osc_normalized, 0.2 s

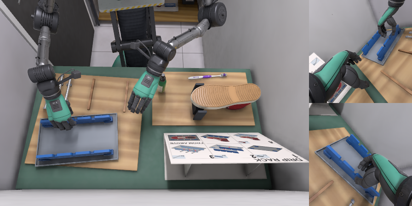R 479 -317 96, -3 -1 -100, 99 11 -3, 30, tips 15 24 124, 21 69 125, 4 69 125, -13 70 121, -28 72 109. L 469 -49 145, 12 -23 -97, -77 59 -24, 75, tips 15 -2 125, 21 -92 126, 4 -92 126, -12 -92 122, -27 -90 109. Base. Camera 782 -60 911, -35 9 -93, 19 98 3

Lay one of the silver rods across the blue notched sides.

[0.000, -0.001, 0.023, 0.000, 0.000, 0.000, 0.37, 0.000, 0.000, 0.000, 0.000, 0.000, 0.000, 0.000, 0.000, 0.000, 0.000, 0.000, 0.000, 0.000, 0.000, 0.000, 0.000, 0.000, 0.000, 0.000, 0.000, 0.000, -0.56, 0.000, 0.000, 0.000, 0.000, 0.000, 0.000, 0.000, 0.000, 0.000, 0.000, 0.000, 0.000, 0.000, 0.000, 0.000, 0.000, 0.000, 0.000]
